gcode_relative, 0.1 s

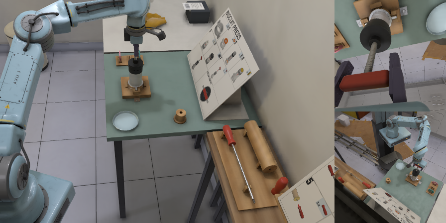R 659 -150 1013, 0 -1 -100, -92 -38 0, 57. Base. Camera -205 -443 1690, 67 11 -74, 26 -96 8

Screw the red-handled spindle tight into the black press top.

G91 G1 X0.0 Y0.0 Z0.0 A0.0 B0.0 C0.0 S47.1
